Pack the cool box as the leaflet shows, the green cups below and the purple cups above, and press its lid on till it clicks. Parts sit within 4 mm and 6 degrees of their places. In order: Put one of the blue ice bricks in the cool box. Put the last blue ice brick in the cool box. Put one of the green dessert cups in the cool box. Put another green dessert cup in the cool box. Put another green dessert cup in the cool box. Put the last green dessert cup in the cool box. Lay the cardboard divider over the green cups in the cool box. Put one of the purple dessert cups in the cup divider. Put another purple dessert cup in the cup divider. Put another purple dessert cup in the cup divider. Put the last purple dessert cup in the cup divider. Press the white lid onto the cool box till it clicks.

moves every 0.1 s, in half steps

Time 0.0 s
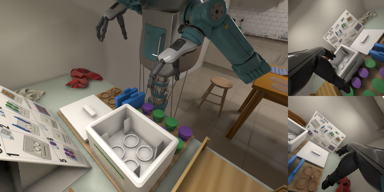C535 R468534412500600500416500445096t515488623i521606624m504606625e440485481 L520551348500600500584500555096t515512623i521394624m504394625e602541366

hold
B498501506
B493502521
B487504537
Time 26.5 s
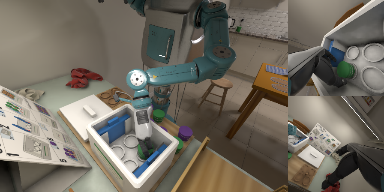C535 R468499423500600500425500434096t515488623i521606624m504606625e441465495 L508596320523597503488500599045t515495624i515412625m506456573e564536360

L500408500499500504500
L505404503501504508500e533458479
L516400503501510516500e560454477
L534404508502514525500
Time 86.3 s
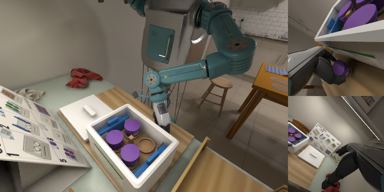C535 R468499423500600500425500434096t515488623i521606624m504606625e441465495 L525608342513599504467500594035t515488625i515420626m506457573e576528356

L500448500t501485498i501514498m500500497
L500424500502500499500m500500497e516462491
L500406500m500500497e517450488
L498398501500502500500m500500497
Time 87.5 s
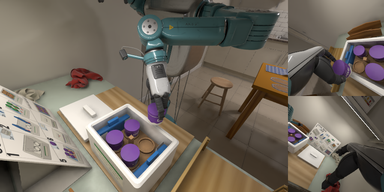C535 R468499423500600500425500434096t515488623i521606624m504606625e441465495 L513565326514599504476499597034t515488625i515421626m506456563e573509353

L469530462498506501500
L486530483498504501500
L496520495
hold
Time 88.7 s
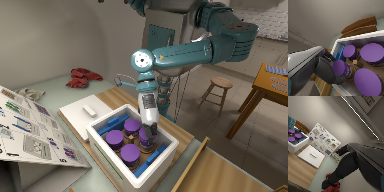C535 R468499423500600500425500434096t515488623i521606624m504606625e441465495 L509585320512599502479501598034t515488624i515421626m506456563e568518354

L500540500
L500526500e494504502
L500512500
hold
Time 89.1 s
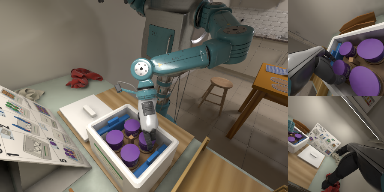C535 R468499423500600500425500434096t515488623i521606624m504606625e441465495 L509590320511599502479501598034t515488624i515421626m506456563e567520355

hold
L500502500t501489499i501511499
Lt500496500i500504500
L500502500t500501500i500499500
Lt500501500i500499500
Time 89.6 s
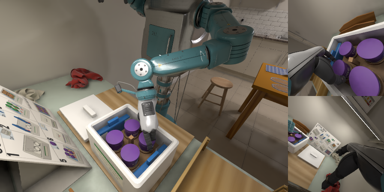C535 R468499423500600500425500434096t515488623i521606624m504606625e441465495 L509591320511599502479501598037t515489624i515419626m506456563e567520355

Lt500502500i500498500
Lt500502500i500498500
Lt500505500i500494500m500500502
L500498500m500501506
L498486501500504500500t500502500m500502507
L494470506501508502500m500501507
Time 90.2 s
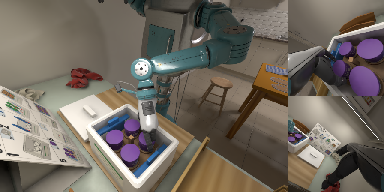C535 R468499423500600500425500434096t515488623i521606624m504606625e441465495 L508590320512599502480501598044t515494624i515413626m506457568e567519355

L475452521501518502500m500500505
L453442538501526504500m500499504
L430454556501532504500
L414470567501536504500
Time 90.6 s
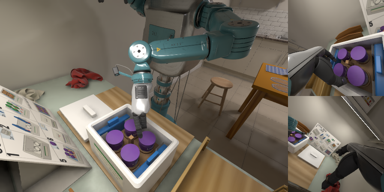C535 R468499423500600500425500434096t515488623i521606624m504606625e441465495 L499580327509600500497500600044t515494624i515413626m506457574e566516354

L407484572503536503500e445492513
L407492572503536503500e442494516
L408498573501536504500e442500521
L408502573502536506500e440506523
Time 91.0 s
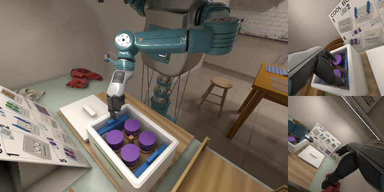C535 R468499423500600500425500434096t515488623i521606624m504606625e441465495 L480577342507600499523499597044t515494624i515413626m506457574e554515358

L406502574502536506500e440506528
L407504572502536506500e439508532
L407506572502536506500e440508536
L410508573502536506500e441506538
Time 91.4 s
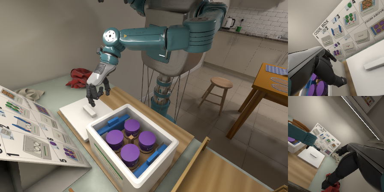C535 R468499423500600500425500434096t515488623i521606624m504606625e441465495 L460578357504600499548499588044t515494624i515413626m506457574e541516364

L413510570502534506500
L419510562501532504500
L441512546501524504500
L465512528499514504500
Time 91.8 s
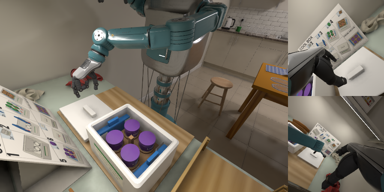C535 R468499423500600500425500434096t515488623i521606624m504606625e441465495 L443580370501600500566499575044t515494624i515413626m506457574e530519372

L485510511499506503500
hold
hold
hold
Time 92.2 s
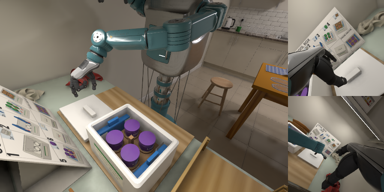C535 R468499423500600500425500434096t515488623i521606624m504606625e441465495 L441582371500600499568500573044t515494624i515413626m506457574e529520374

L500512500t500495500i500503500
L500524500
L500538500
L500544500503500501500t500496500i500503500
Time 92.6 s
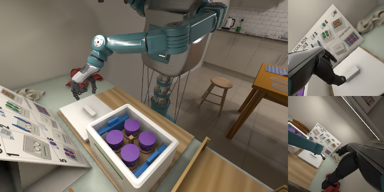C535 R468499423500600500425500434096t515488623i521606624m504606625e441465495 L441587371500600500568500573038t515489624i515416626m506457574e529522375

L500548500t500496500i500504500
L500550500
L500548500t500497500i500504500e494520514
L500548500t500497500i500505500e494518514
